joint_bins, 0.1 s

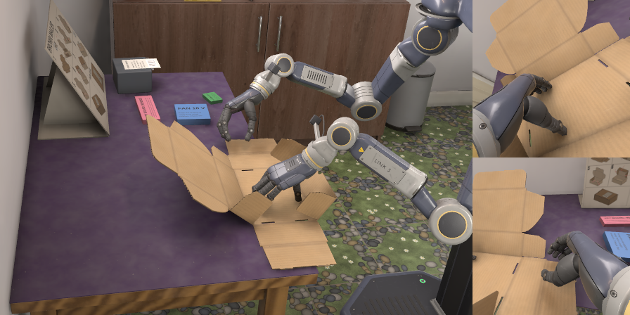R joints 43 35 -39 83 50 -65 20, 597 -208 50, 10 63 -77, 99 -16 0, 36, tips 15 21 124, 21 72 126, 4 72 125, -13 73 122, -28 74 110. L joints 15 33 -46 91 9 -77 38, 551 44 16, 3 -16 -99, -100 1 -3, 90, tips 15 7 125, 21 -99 126, 5 -98 124, -13 -100 122, -28 -100 105. Torso joints 497. Base. Camera 968 1250 876, -21 -83 -51, -98 21 7

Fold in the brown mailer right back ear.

120 138 129 111 132 133 124 97 128 128 128 128 128 128 128 128 128 128 128 128 128 128 128 128 128 128 128 128 128 128 198 128 128 128 128 128 128 128 128 128 128 128 128 128 128 128 128 128 128 128
